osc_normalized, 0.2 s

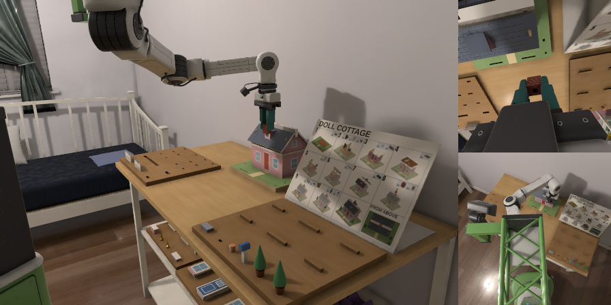R 798 -203 1036, 0 0 -100, -48 -88 0, 25. Base. Camera -332 -711 1314, 82 49 -29, 50 -86 -3

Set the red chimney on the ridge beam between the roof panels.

[0.290, 0.037, 0.081, 0.000, 0.000, 0.000, 1.00, 0.000, 0.000, 0.000]
